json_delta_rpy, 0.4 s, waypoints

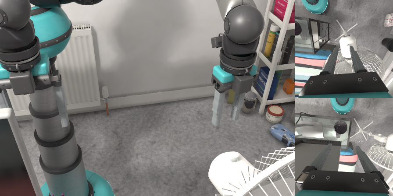R 396 58 431, 0 0 -100, 0 100 0, 80. L 375 451 357, -1 0 -100, -20 98 0, 38. Camera 879 179 843, -77 14 -62, 19 98 -1

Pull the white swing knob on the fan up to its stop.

{"right": {"position": {"x": 0.2, "y": 0.0, "z": -0.1}, "rotation": {"roll": 0.0, "pitch": 0.1, "yaw": 0.0}}, "left": {"position": {"x": 23.8, "y": 29.4, "z": -60.7}, "rotation": {"roll": 0.1, "pitch": -0.6, "yaw": 6.0}}}
